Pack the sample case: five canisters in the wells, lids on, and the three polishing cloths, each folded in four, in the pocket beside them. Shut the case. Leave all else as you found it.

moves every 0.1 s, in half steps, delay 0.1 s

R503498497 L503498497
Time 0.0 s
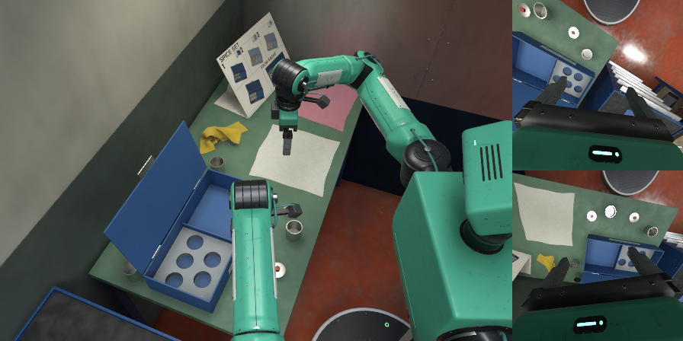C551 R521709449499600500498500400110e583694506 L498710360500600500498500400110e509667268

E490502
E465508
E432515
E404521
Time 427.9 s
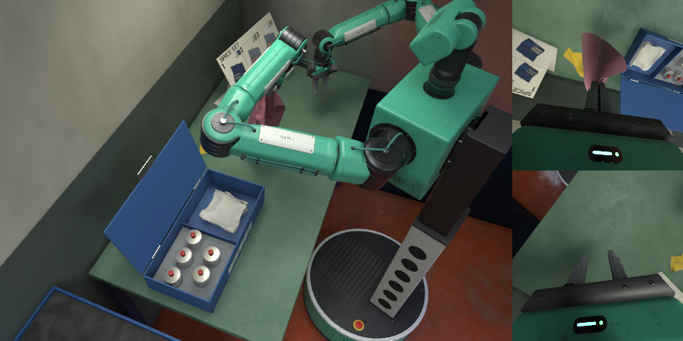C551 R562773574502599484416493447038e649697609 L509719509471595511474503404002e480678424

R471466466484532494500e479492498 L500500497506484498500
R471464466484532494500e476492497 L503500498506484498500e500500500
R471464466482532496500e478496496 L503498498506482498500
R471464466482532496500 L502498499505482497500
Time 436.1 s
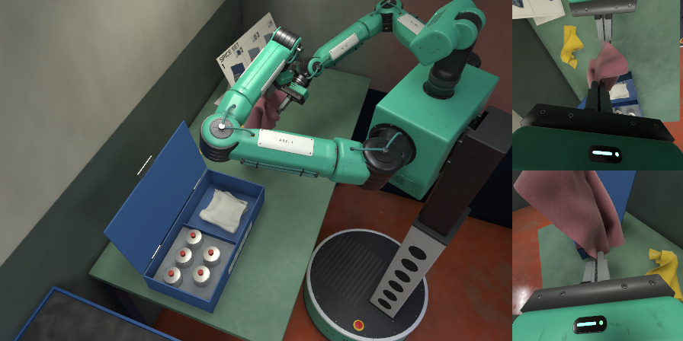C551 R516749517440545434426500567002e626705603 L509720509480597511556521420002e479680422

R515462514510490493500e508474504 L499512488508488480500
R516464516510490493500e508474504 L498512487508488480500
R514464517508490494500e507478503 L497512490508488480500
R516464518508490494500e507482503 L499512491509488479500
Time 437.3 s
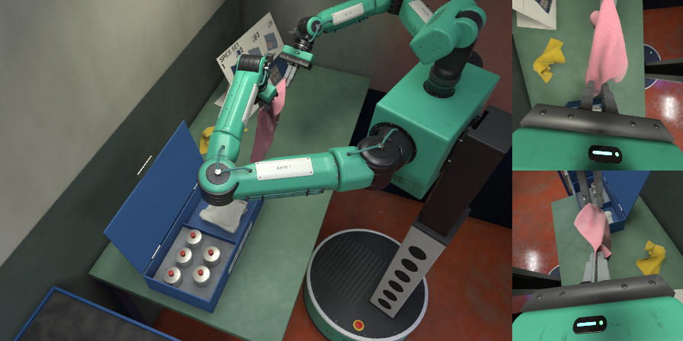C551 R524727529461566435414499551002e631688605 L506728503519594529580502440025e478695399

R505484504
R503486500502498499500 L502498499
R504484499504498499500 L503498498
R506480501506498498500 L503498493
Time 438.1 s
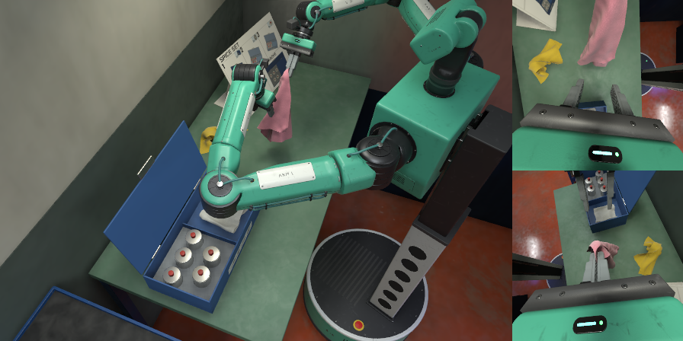C551 R526717530469574441411499545002e629679603 L506730499523591535582501443050e480698391

R510456500517492490500 L501518460517488490500
R508454501517492493500 L500518458517488490500
R508454501517492493500 L499516461517490490500
R508458504517492493500 L501518463517490490500
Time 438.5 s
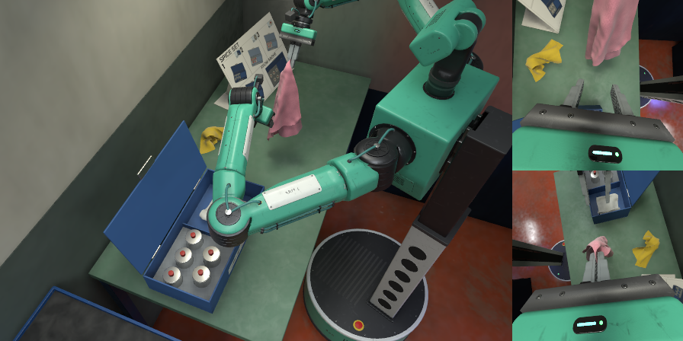C551 R527709530477582448409500540002e625669599 L505734492525585546586502450050e486702375

R508468504513494494500 L501518463517488490500
R507478503509496496500 L499516461517488490500
R506486501 L499516461517488490500
L501516463517490493500
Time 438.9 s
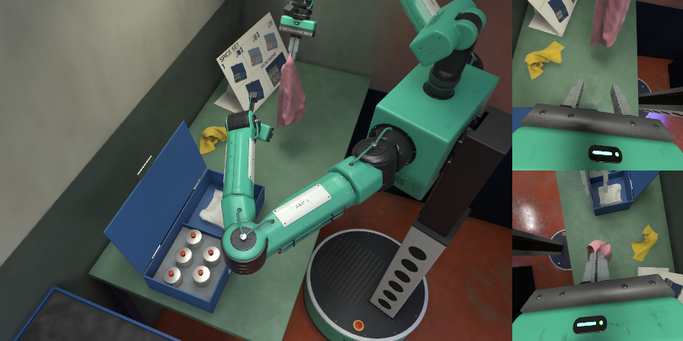C551 R528702531483588456407500536002e623662595 L504738482527574561591501458050e495702358

L501512470513492494500
L501508480511494495500
L503504490
hold
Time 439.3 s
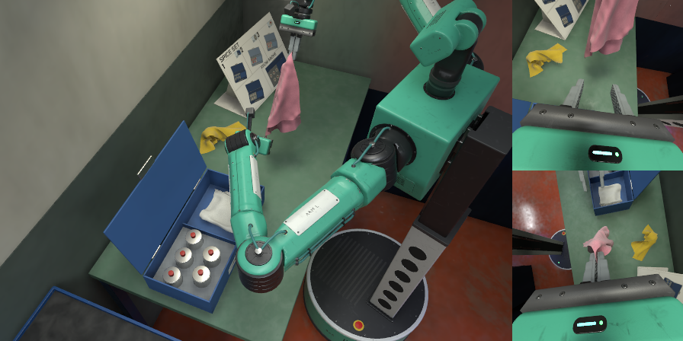C551 R528701531483588456407500536002e623661595 L504741476526567569593501464050e504700347

L503498500
hold
hold
hold
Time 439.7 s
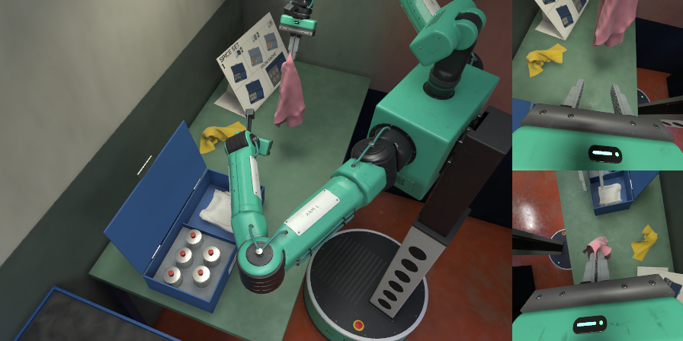C551 R528701531483588456407500536002e623661595 L504741476527567569593501464050e504700346

hold
R506498501 L504498502
hold
R504498502
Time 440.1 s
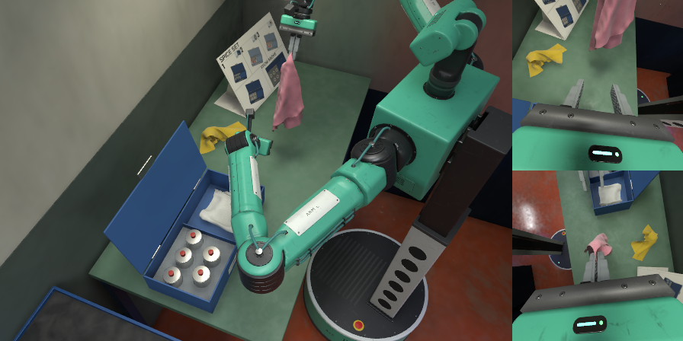C551 R528701531483588456407500536002e623661595 L504741476527567569593501464050e504700346

hold
L504498499
hold
hold
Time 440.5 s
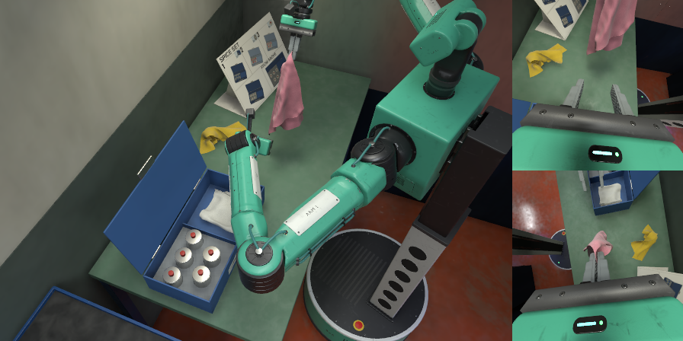C551 R528701531483588456407500536002e623661595 L504741476527567569593501464050e504700347

hold
hold
hold
hold
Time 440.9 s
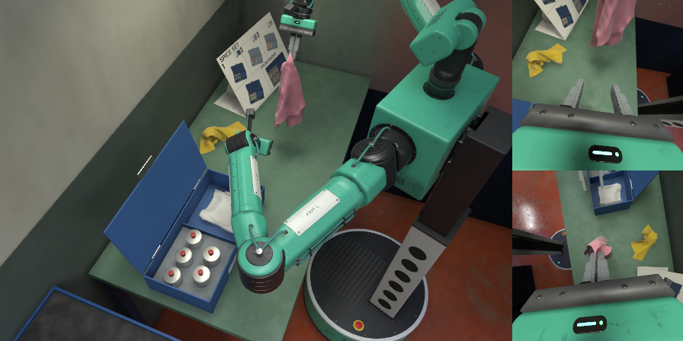C551 R528701531483588456407500536002e623661595 L504741476527567569593501464050e504700347

hold
hold
hold
hold
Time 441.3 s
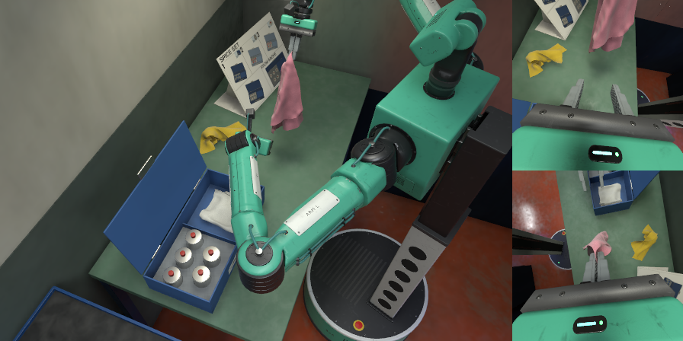C551 R528701531483588456407500536002e623661595 L504741476527567569593501464050e504700347

hold
hold
hold
hold
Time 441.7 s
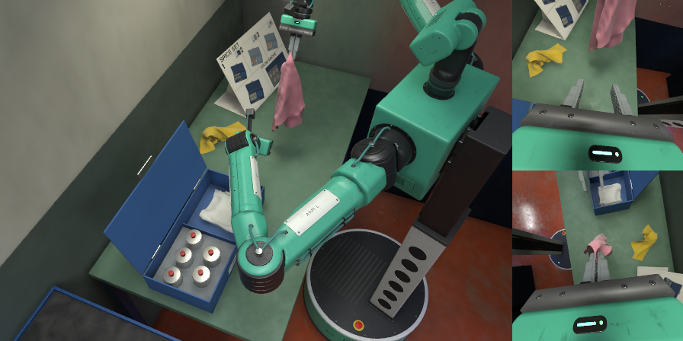C551 R528701531483588456407500536002e623661595 L504741476527567569593501464050e504700347

hold
hold
hold
hold
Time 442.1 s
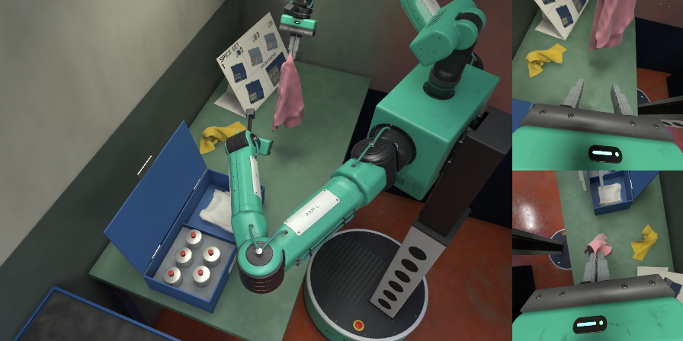C551 R528701531483588456407500536002e623661595 L504741476527567569593501464050e504700347

hold
hold
hold
hold
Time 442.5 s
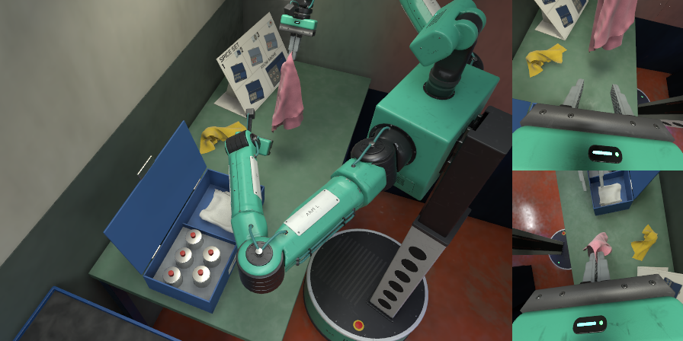C551 R528701531483588456407500536002e623661595 L504741476527567569593501464050e504700347

hold
hold
hold
hold
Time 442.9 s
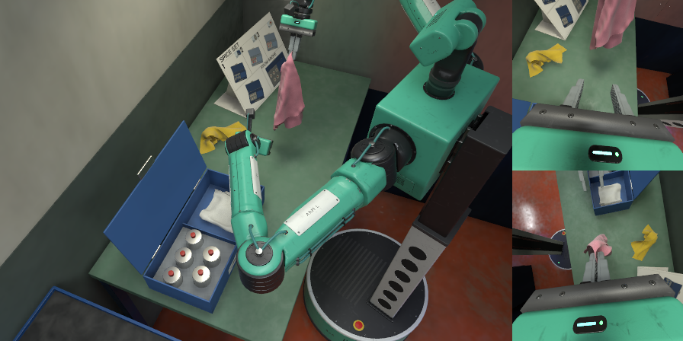C551 R528701531483588456407500536002e623661595 L504741476527567569593501464050e504700347

hold
hold
hold
hold
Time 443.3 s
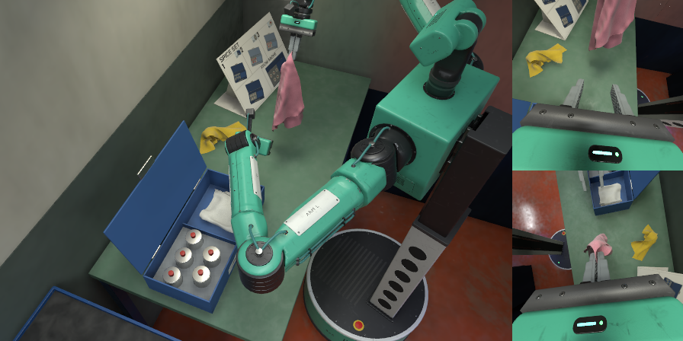C551 R528701531483588456407500536002e623661595 L504741476527567569593501464050e504700347

hold
hold
hold
R504500499500504500500 L504498502500498500488
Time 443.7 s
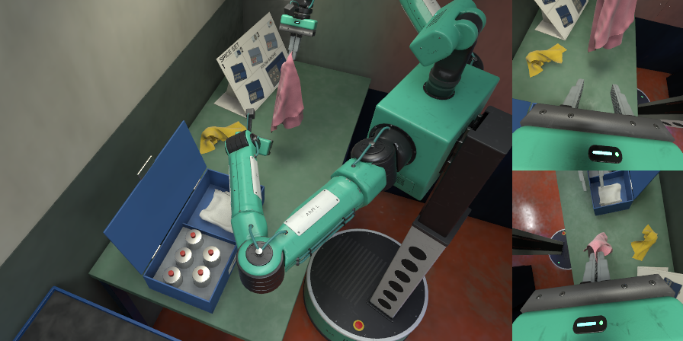C551 R528701531483588456407500536002e623661595 L504741476527567569593501464050e504700347

R504500499500508497500 L506500505
R504502499501514494500 L507502507502496499500
R503502500500520493500 L509502509503494498500
R504502499499526491500 L511504509504492499500
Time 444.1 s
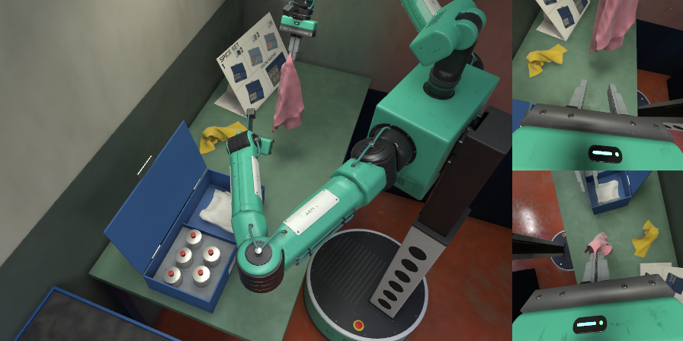C551 R528702531482589458410503544002e623660595 L505742477525566571594500466038e504700347

R506504501499530488500e503478490 L512504514503492500500
R506506501501532487500 L513504515503490500500
R504506499502532489500 L513504515504490499500
R504506499502532489500 L512504514504492499500
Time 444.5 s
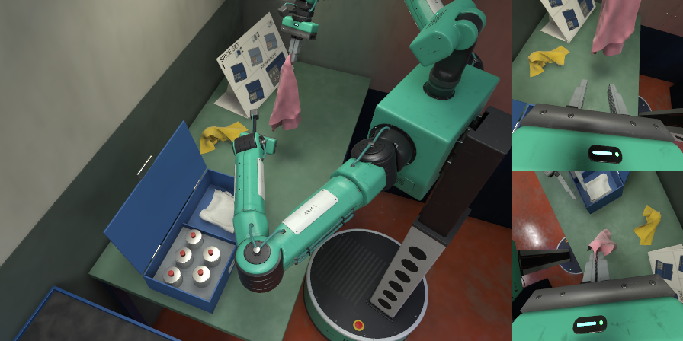C551 R529704531481591462423510563002e624656593 L507743480521564574596500473038e503701347

R504504499499534488500 L512504514504492499500
R506504501499534488500 L512504514504490499500
R506504501501532487500 L512504514503490500500
R506506498501532487500 L512504514503492500500
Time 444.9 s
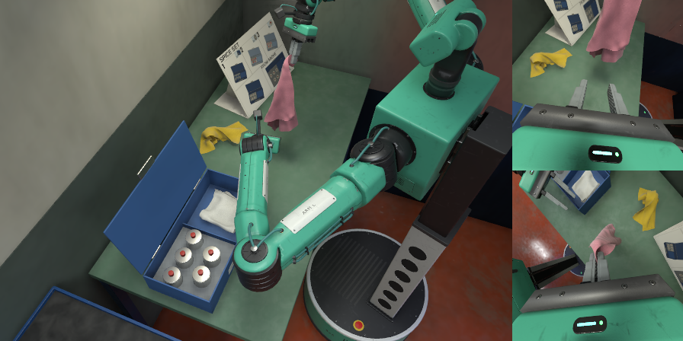C551 R529705531480592467442516580002e624652591 L509745483516562577598501479038e502702348

R506506498500532490500 L512506514504492499500
R506504501500532490500e497474482 L512504514504490499500
R506504501501532487500 L512504514504490499500
R504504499501534487500 L510504515503492500500
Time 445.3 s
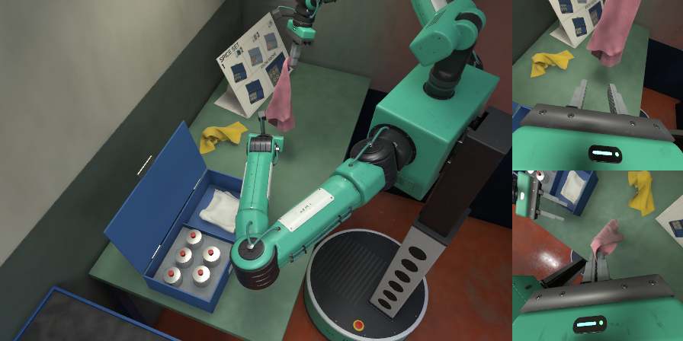C551 R529707531481594472465520591002e624646587 L511746486511559580599501486038e501703350

R504506499500534490500 L510504515503494500500
R506506501500532493500 L510502517503494500500
R506506501500532493500 L512502516503492500500
R504504499498534494500 L512504516503492500500e486504518
